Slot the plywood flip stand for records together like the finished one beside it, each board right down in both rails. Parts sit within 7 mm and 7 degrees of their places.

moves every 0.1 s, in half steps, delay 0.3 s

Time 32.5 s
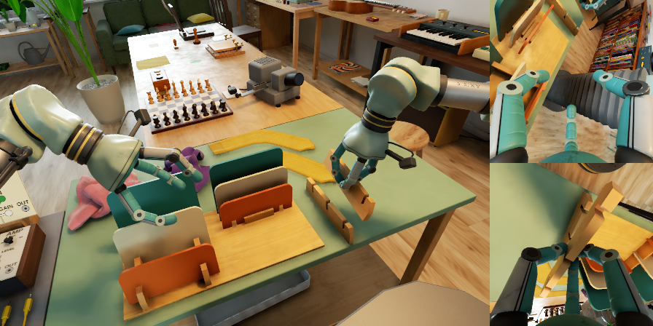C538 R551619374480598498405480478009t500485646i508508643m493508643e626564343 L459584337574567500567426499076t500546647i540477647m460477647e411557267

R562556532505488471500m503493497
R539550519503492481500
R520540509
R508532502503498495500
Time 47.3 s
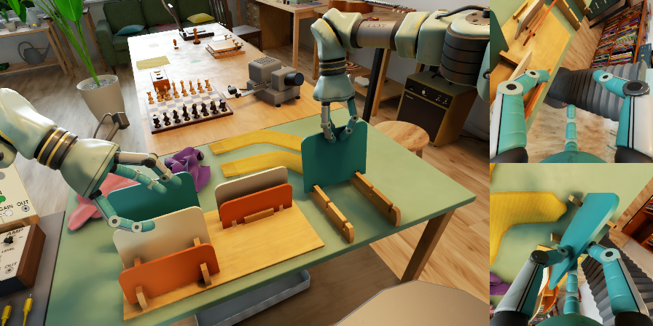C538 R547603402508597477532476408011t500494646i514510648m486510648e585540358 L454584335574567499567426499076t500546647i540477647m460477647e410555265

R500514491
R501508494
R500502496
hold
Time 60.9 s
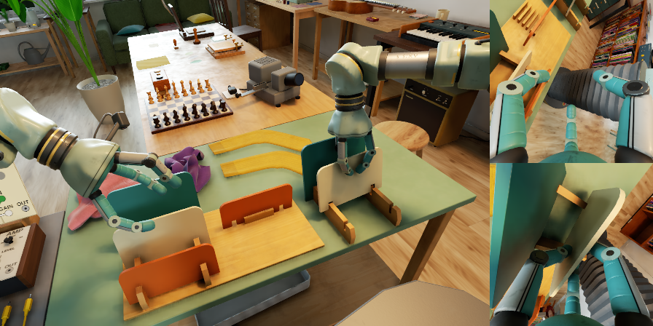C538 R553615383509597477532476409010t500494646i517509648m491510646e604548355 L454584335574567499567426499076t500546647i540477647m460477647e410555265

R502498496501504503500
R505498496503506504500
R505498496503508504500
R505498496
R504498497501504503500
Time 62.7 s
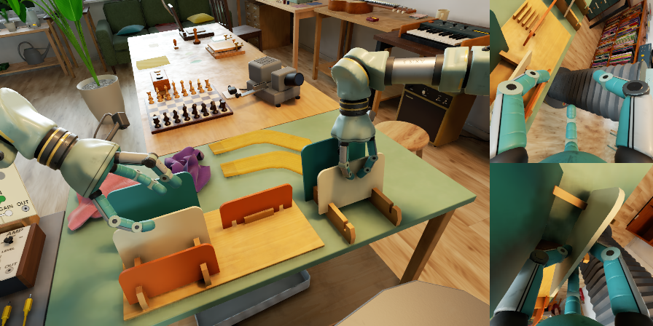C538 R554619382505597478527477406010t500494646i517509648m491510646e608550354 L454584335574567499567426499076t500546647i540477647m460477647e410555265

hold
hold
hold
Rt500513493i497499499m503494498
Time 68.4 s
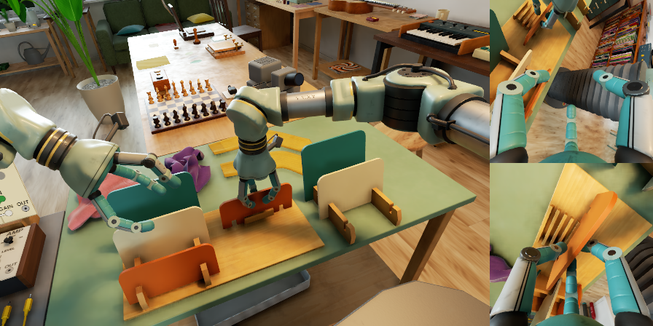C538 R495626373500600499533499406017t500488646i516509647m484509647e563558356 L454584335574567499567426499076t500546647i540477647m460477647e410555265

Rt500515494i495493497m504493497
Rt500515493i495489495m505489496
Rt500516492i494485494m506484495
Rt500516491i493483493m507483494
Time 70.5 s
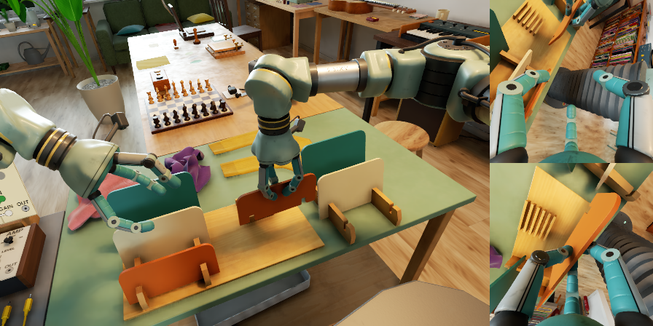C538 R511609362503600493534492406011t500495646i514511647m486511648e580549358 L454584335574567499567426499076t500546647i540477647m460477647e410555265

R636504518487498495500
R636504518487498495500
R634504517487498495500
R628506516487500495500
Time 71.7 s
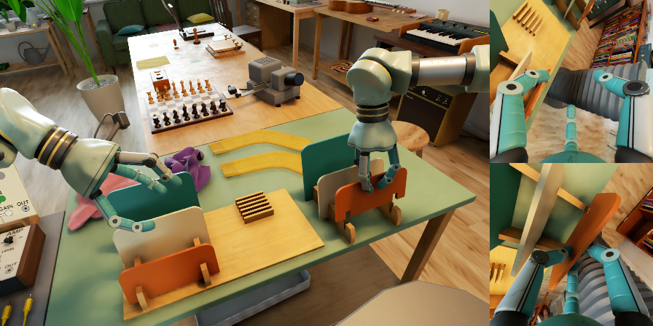C538 R560615367509597476533475409011t500495646i514511647m486511648e618548350 L454584335574567499567426499076t500546647i540477647m460477647e410555265

hold
hold
hold
R497496496
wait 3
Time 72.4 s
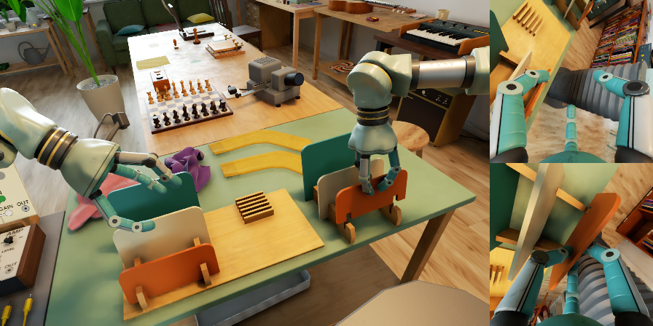C538 R560615367509597476533475409011t500495646i514511647m486511648e618549350 L454584335574567499567426499076t500546647i540477647m460477647e410555265

hold
R499498497
R497502496
R498510495
R499518493
R500522491
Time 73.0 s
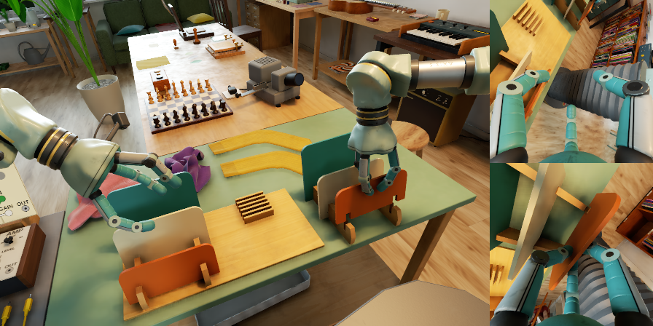C538 R560615367509597477533475409011t500495646i514511647m486511648e617549350 L454584335574567499567426499076t500546647i540477647m460477647e410555265

R502524492
R501518494
R500512496
R500504496
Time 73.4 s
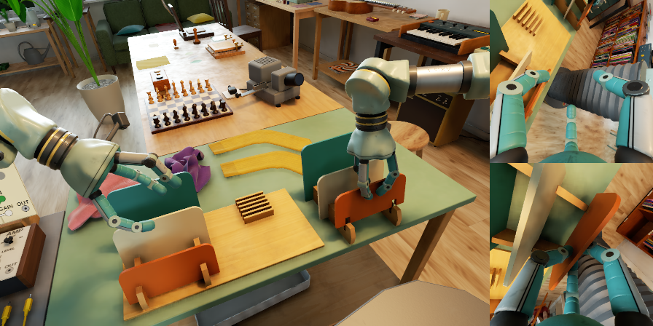C538 R560619366509597476533475409011t500495646i514511647m486511648e617551350 L454584335574567499567426499076t500546647i540477647m460477647e410555265

hold
hold
hold
R499498497
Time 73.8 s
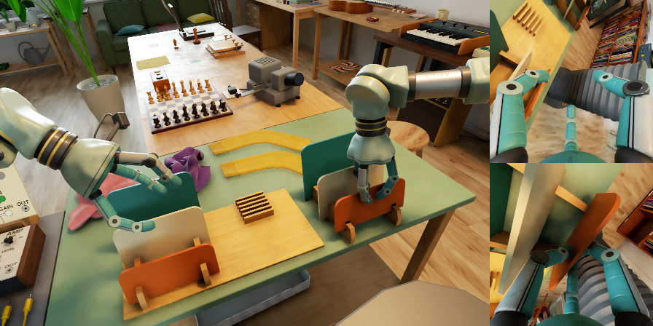C538 R560621366509597476533475409011t500495646i514511647m486511648e617552350 L454584335574567499567426499076t500546647i540477647m460477647e410555265

R499500497
R500506496
R501512494
R502518492
R502522492
R502522492
R501520494
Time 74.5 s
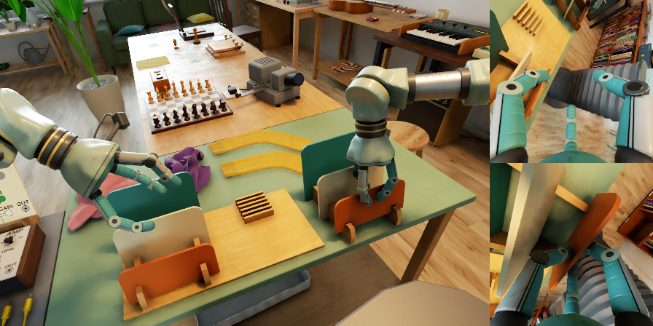C538 R560622366509597477533475409011t500495646i514511647m486511648e618553350 L454584335574567499567426499076t500546647i540477647m460477647e410555265

R501516494
hold
R500504496
hold
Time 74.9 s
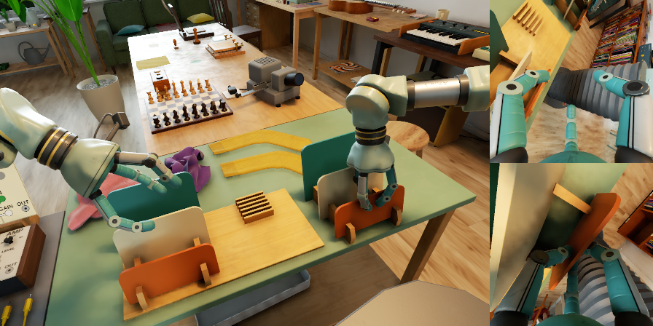C538 R560626365509597476533475409011t500495646i514511647m486511648e618555349 L454584335574567499567426499076t500546647i540477647m460477647e410555265

hold
Rt500513493i499497499m501497499
R501498498t500504498i500499500m500499500
R500494500t500499500i501500500m499500500
R500488500t500497501i502499500m498499500
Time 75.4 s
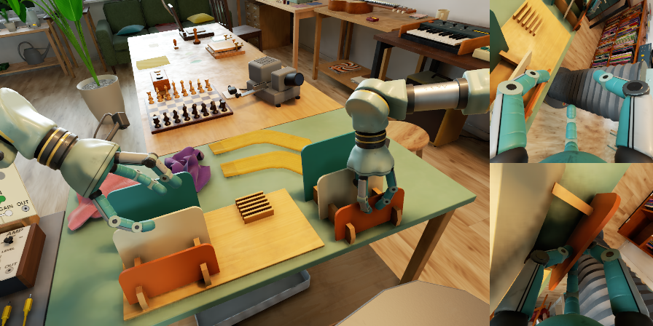C538 R560627364509597477533475409012t500495646i514512648m486512648e618555349 L454584335574567499567426499076t500546647i540477647m460477647e410555265

R499476502t500496500i503500499m497500499
R498464504t500496499i504501499m496501499
R497446501t500482499i511504499m489504499
R500430496t500482500m490503499
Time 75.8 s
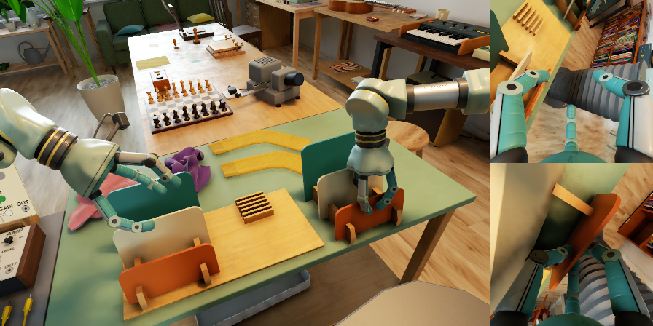C538 R560626365509597476533475409017t500492647i516513648m484513648e618554349 L454584335574567499567426499076t500546647i540477647m460477647e410555265

R503416481t500486501i506501500m494501500
R509410466i500498500m500498500
R513410455
R518414451
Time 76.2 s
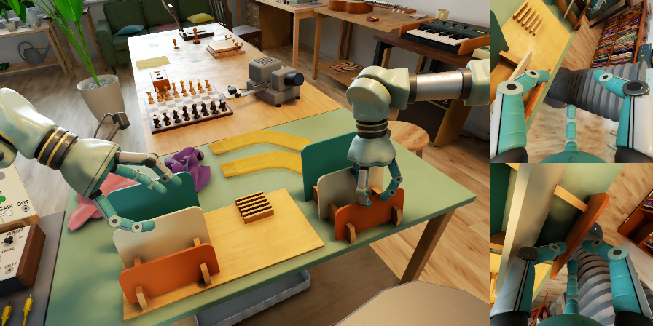C538 R560617365509597477533475409041t500475646i525516647m475516647e619550349 L454584335574567499567426499076t500546647i540477647m460477647e410555265

R514430458
R511448467
R506468481
hold
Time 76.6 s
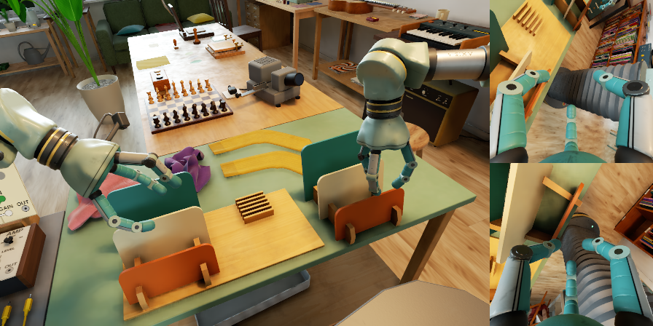C538 R562605359509597477534475409039t500473647i524514647m476514647e623544347 L454584335574567499567426499076t500546647i540477647m460477647e410555265

hold
hold
R500498496
hold
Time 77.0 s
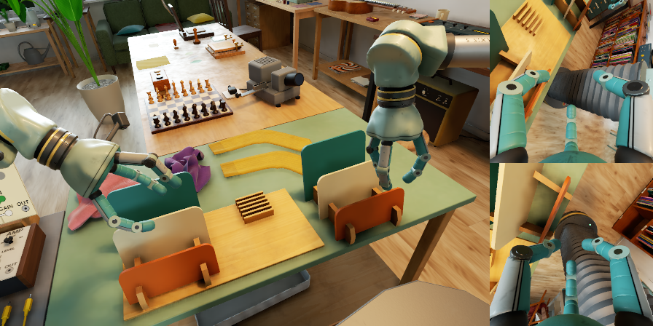C538 R563600356509597477533475409038t500473647i524514647m476514647e624543346 L454584335574567499567426499076t500546647i540477647m460477647e410555265

hold
hold
hold
hold
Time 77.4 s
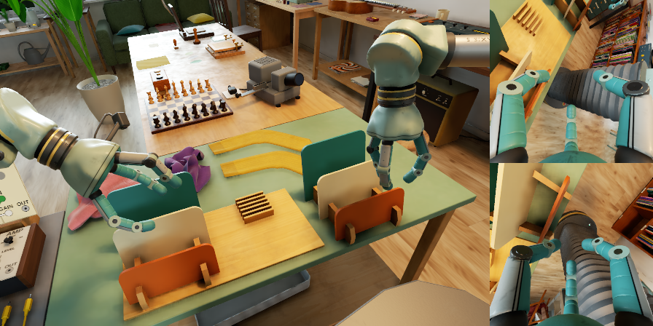C538 R563600356509597477533475409038t500473647i524514647m476514647e624543346 L454584335574567499567426499076t500546647i540477647m460477647e410555265

hold
hold
hold
hold
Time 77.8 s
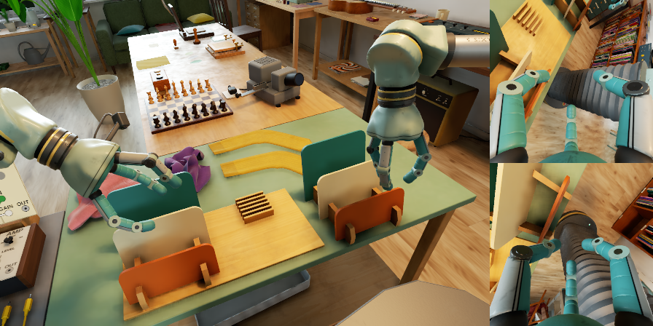C538 R563600356509597476533475409038t500473647i524514647m476514647e624543346 L454584335574567499567426499076t500546647i540477647m460477647e410555265

done
